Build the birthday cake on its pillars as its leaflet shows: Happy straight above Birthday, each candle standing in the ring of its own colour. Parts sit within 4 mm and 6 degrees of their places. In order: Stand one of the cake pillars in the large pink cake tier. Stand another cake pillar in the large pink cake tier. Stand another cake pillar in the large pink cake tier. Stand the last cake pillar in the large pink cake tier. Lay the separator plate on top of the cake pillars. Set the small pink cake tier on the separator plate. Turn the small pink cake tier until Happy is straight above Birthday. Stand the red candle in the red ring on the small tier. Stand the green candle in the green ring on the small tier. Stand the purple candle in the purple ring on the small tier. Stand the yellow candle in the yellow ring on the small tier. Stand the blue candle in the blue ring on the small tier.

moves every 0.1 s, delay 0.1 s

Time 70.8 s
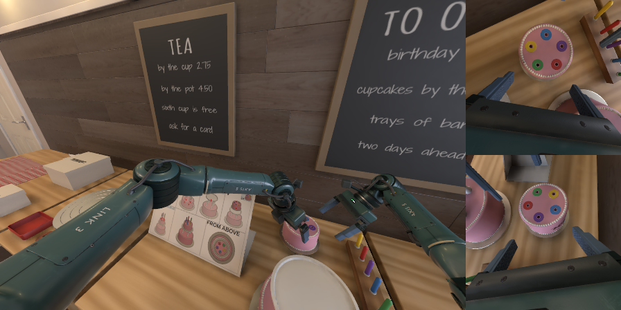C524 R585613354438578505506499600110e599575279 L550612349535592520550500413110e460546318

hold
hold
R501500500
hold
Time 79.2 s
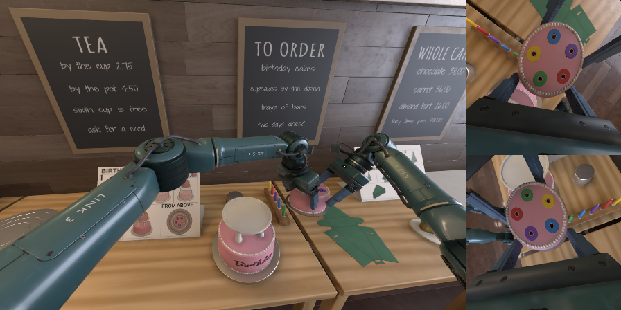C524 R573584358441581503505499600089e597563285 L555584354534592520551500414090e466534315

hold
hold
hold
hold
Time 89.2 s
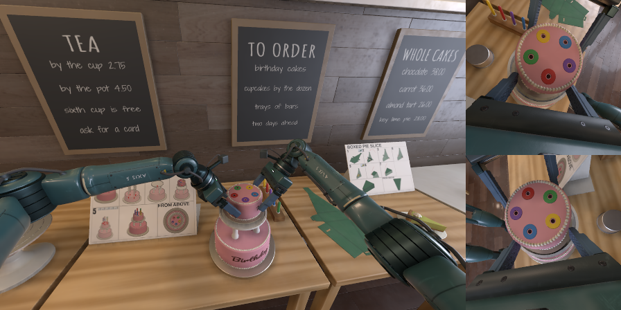C524 R518589358439578490482499598096e573565294 L499590353557579522536500407095e401548306

hold
L502497500501501499500
R497498499501500501500 L502497501501501499497
R498498498501503501500 L502497501501504499500
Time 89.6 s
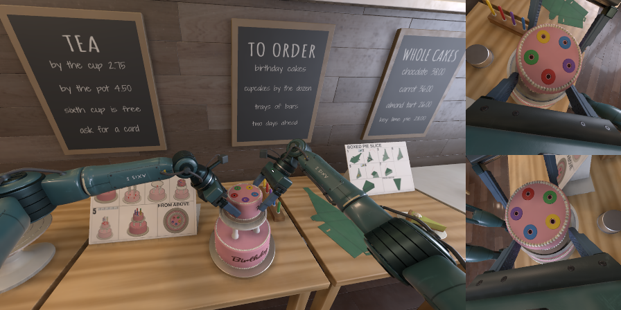C524 R518589358439578489482499598095e573565294 L499590353558579522536500407094e401548306

R498498497500506501500 L502497503501507499500
R497499496500509501497 L501497504501510499500e502499502
R497498496500511501500 L500497505501512498500
R497498494500512501500 L501497505500513498500
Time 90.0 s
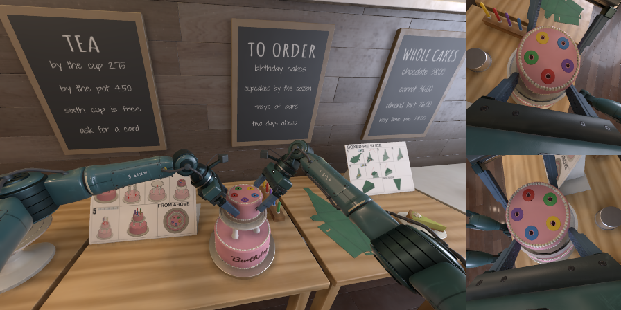C524 R518589357438578495490498600095e577568292 L498590354559579517528500404093e402548306

R497498494500513501500 L501497505500514499497
R496499494500514501500e509516491 L502497506501515499500
R496498495500514501500 L502497506501515499500
R496498495500514501500 L502497506501515499500
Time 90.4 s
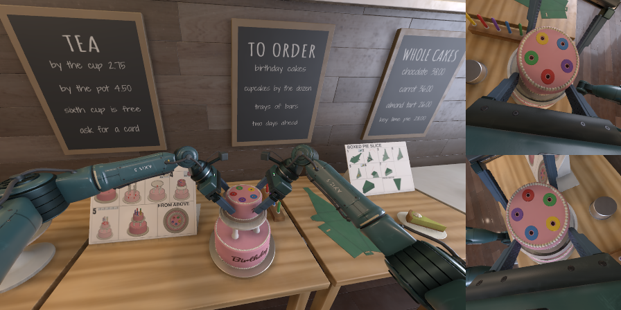C524 R518589355439579509513499599093e583576288 L498590357562579503505499400092e406550309

R496498495501514501497 L503498506500515499500
R495499494501514501500 L503498505500514499500
R495498495501514501500 L503497505500514498497
R495498495501514501500 L503497505500514498500
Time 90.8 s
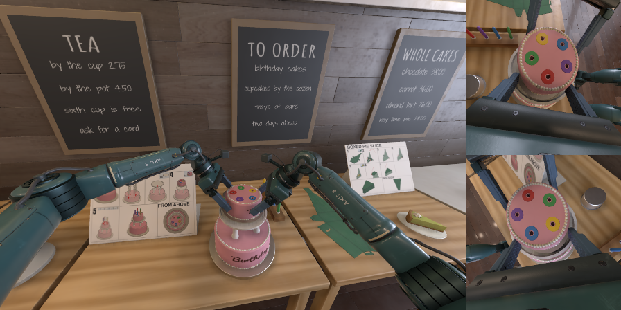C524 R517589353442578523535498594093e587580284 L498590359561579489483499401091e412552312

R495498495501514501500 L504498505500515499500
R495498495501513501500 L504498505500515499500
R494498496501513501500 L504497504500514499500
R494498496501514501497 L504498504500514499500
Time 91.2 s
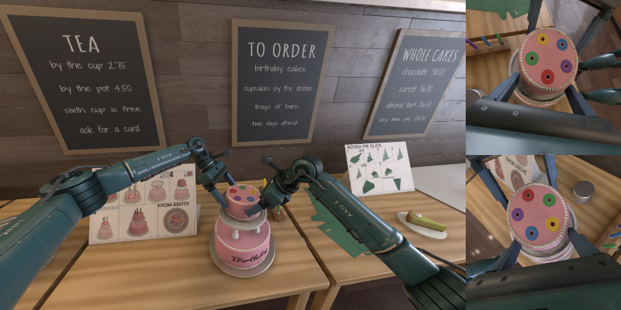C524 R516589352447578533552498586092e588581283 L498590361558578478465499406090e419552315

R494498496501514501500 L505498504500514499500
R495498497501513500500 L506498503500513499500
R495498497500511500500 L505497503500512499497
R495497498501509501500 L504497502500510499500
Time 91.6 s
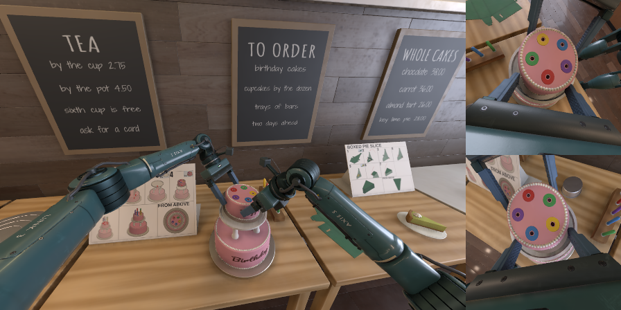C524 R515589350456578544568498573091e588583282 L499590363552579467447499415090e430551318

R495498499501506501500 L504498501499507499500
hold
hold
R498497500501499501497
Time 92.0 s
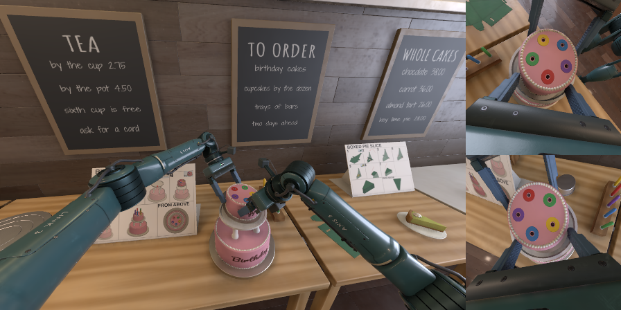C524 R514589349460579547576499565090e586583282 L499590364548578461438499422089e438550319

hold
L502498498500501499500
hold
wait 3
R498498500500499499500 L502499498498500498497
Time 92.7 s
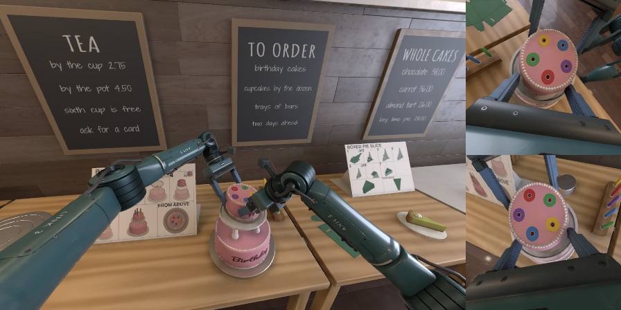C524 R514589349460578547575499566090e586583282 L499590364549578461438500422089e438550319

R499497499498499499500 L502500497497500497500
R499499499498499499500 L502501497497500498500
R499500500 L502502497498500498500
R499502500500499500500 L502503498
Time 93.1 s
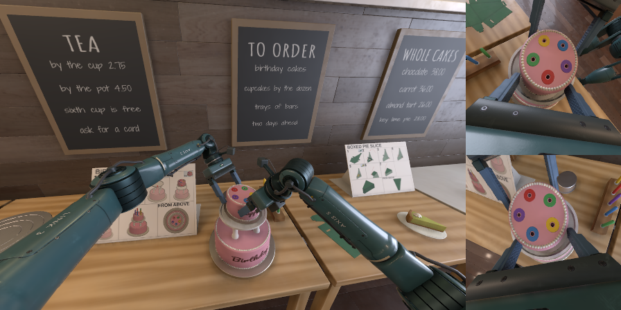C524 R514590349461581545575499566089e586582283 L500591363550576459438498421088e438552319

R499503501501499500497 L502503498499500499500
hold
hold
R499501501500500500500
